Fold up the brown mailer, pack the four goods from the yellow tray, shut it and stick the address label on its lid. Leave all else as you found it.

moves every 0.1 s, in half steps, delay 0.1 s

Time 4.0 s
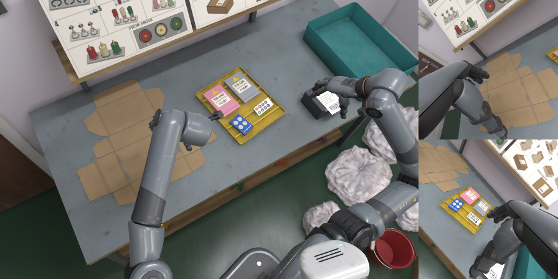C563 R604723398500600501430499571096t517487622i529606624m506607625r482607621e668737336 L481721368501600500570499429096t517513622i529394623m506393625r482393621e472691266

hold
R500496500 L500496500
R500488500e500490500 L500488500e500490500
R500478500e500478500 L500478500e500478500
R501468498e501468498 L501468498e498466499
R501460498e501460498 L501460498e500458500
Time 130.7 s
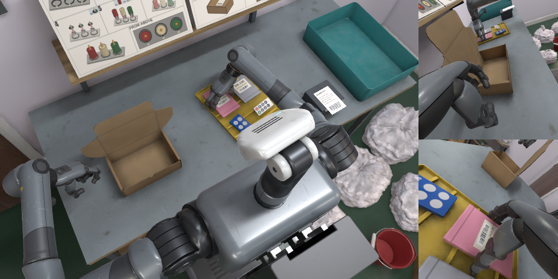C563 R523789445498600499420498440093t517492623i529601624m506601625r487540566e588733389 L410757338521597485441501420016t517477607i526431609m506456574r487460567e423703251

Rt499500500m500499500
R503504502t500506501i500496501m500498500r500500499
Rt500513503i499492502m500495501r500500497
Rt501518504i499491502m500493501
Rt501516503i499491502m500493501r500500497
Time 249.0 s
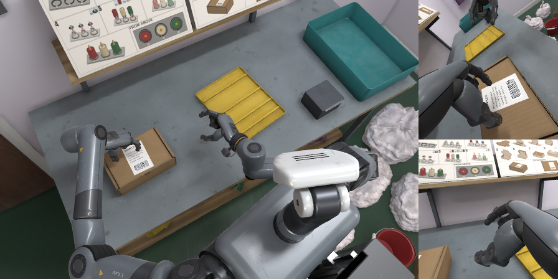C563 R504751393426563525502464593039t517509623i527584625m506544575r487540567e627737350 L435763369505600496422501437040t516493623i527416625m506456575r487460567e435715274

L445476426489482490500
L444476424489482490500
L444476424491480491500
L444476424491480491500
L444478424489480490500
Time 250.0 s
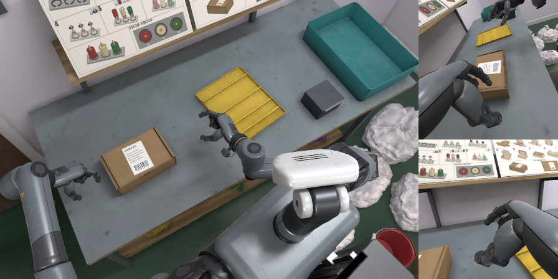C563 R504751393426563525502464593039t517509623i527584625m506544575r487540567e627737349 L411752336521597485444500417038t517491623i527416625m506456575r487460567e430708250

hold
L500500498500498500500
hold
L500500500500500500500
hold
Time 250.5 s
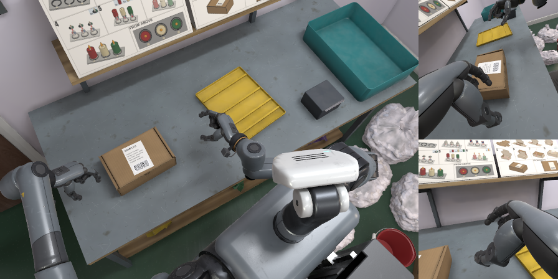C563 R504751393426563525502464593039t517509623i527584625m506544575r487540567e627737349 L411752336521597485444500417038t517491623i527416625m506456575r487460567e430708250

hold
hold
hold
hold
hold
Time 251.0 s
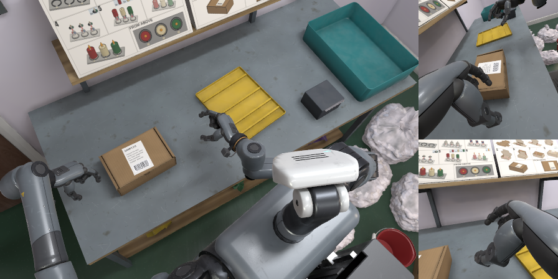C563 R504751393426563525502464593039t517509623i527584625m506544575r487540567e627737349 L411752336521597485444500417038t517491623i527416625m506456575r487460567e430708250

hold
hold
hold
hold
hold
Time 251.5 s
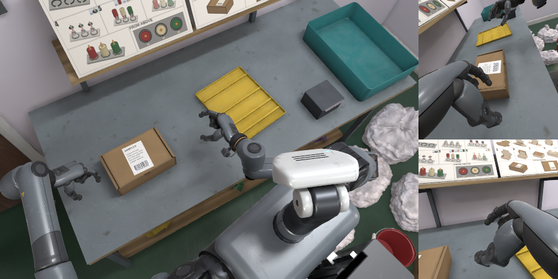C563 R504751393426563525502464593039t517509623i527584625m506544575r487540567e627737349 L411752336521597485444500417038t517491623i527416625m506456575r487460567e430708250

done
